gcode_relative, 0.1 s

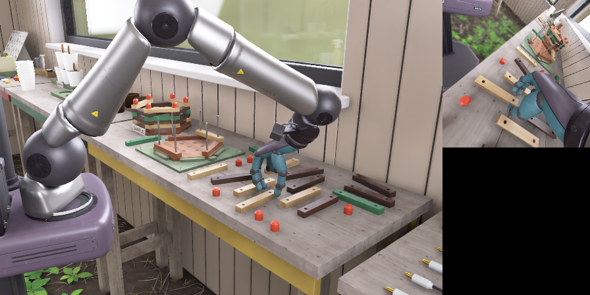R 508 -47 30, 0 0 -100, -37 93 0, 32, tips 15 23 125, 23 70 126, 6 70 126, -10 40 66, -22 39 60. Base. Camera 91 -819 422, 34 88 -32, 93 -36 -1

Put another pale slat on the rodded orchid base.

G91 G1 X0.0 Y-0.4 Z-0.9
